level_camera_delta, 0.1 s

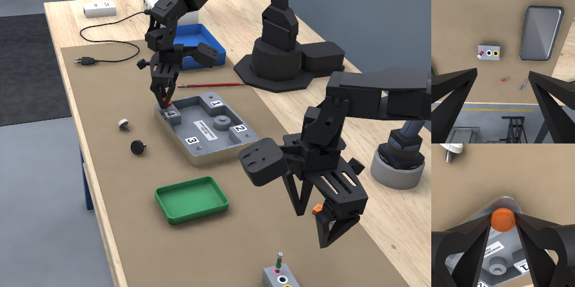R -79 652 1071, 2 100 0, 7 0 100, 29. L 157 521 549, -3 100 -4, 34 -3 -94, 66. Camera 1552, 3 58 81, 100 -5 0

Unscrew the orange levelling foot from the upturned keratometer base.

R500500500500455500490 L500500500500500500500
